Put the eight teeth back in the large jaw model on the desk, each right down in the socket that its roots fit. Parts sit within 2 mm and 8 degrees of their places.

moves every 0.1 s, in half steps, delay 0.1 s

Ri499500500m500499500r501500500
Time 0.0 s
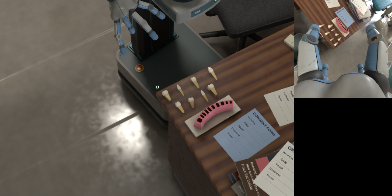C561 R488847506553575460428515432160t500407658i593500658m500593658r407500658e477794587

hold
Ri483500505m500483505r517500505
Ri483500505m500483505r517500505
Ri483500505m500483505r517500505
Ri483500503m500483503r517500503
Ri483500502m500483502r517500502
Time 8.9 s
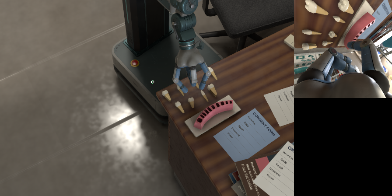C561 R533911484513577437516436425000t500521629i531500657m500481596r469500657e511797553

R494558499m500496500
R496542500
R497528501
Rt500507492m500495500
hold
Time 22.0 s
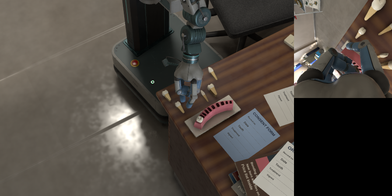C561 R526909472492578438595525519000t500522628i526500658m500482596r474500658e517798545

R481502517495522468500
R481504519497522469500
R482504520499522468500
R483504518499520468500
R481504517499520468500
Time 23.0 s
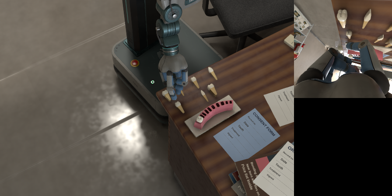C561 R517912481512575436592467478000t500522628i526500658m500482596r474500658e501796551

R481506519507520467500
R481506519507520467500
R483508518507520467500
R483510518509518466500
R480512521511518467500
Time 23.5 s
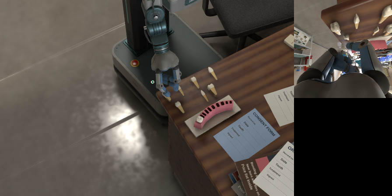C561 R512914486523574437572444459000t500522628i526500658m500482596r474500658e491798551

R481512519511520467500
R483516518513520468500
R483518518513518468500
R484518516513516473500
R488518514510512478500
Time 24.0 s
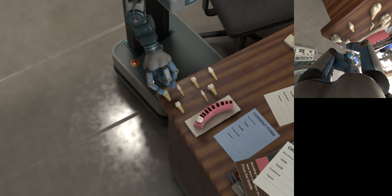C561 R508918491533573440546433442000t500522628i526500658m500482596r474500658e480802550

R494520511506508485500
R496522507505504491500
R496514503
hold
hold
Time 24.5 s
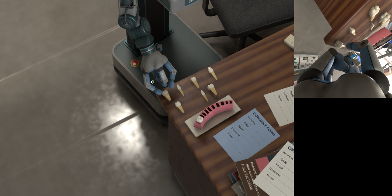C561 R507922493536573442538432438000t500522628i526500658m500482596r474500658e476806548

hold
R502506501
R502514501
R500520500
R498524499
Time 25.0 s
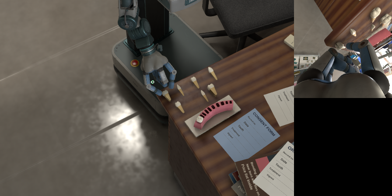C561 R507924493536573442538432438000t500522628i526500658m500482596r474500658e476808546

R498524499
R499520502
R500514500
R500508500
hold
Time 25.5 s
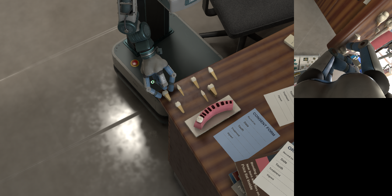C561 R507929493536573442538432438000t500522628i526500658m500482596r474500658e476813543

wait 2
Ri493500501r507500501
hold
Ri492500500r508500500
Ri494500499r506500499
Ri494500498r507500498
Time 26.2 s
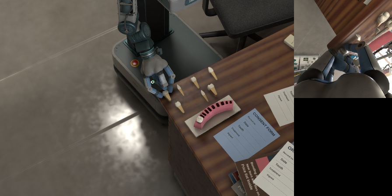C561 R507929493536573442538432438000t500522628i520500659m500482596r480500659e476813543

Ri491500497r510500497
Ri488500495r513500495
Ri485500494r515500493
Ri485500493
Rr515500493
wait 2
R500494500
R500484500
R500474500
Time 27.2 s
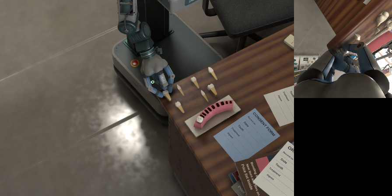C561 R507928493536573442538432438000t500522628i519500659m500482596r481500659e476811544

R500470500
R500474500
R500480500
R500490500
R500496500
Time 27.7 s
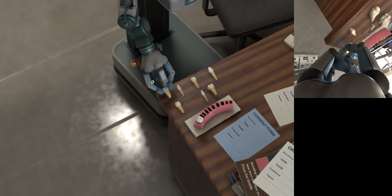C561 R507922493536573442538432438000t500522628i519500659m500482596r481500659e476806548

hold
hold
R504490497497498505500
R506480494494496511500
R512474491490490518500e529476518
R517474486487486525500e539476517
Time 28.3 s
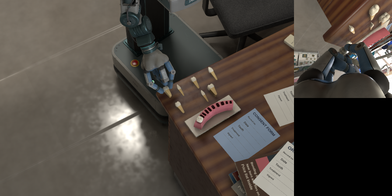C561 R508918492533573440545432442000t500522628i519500659m500482596r481500659e480803550

R519476483486484529500e545476513
R522480480487484532500e551478507
R522484480488484534500e553484511
R522482480488482534500e549486511
R522484480490482535500e548490508
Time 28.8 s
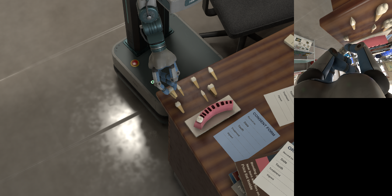C561 R513913487522574436571443459000t500522628i519500659m500482596r481500659e492798553

R522488480492484536500
R524488481493484535500
R523490483494482536500
R521490482494482536500
R521490482496482537500
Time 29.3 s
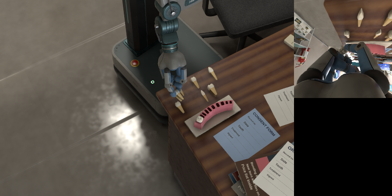C561 R518910482509574434591467476000t500522628i519500659m500482596r481500659e504796553

R523490483499482536500
R521490482499484536500
R521492482500484534500
R523494483501482535500
R521492482503482536500
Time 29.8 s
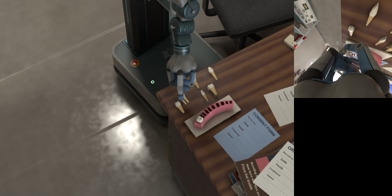C561 R524908477496575434600498492000t500522628i519500659m500482596r481500659e514796551

R522492480505482537500
R521494482506482535500
R523494483507482533500
R522492480509482534500
R522492480510482533500
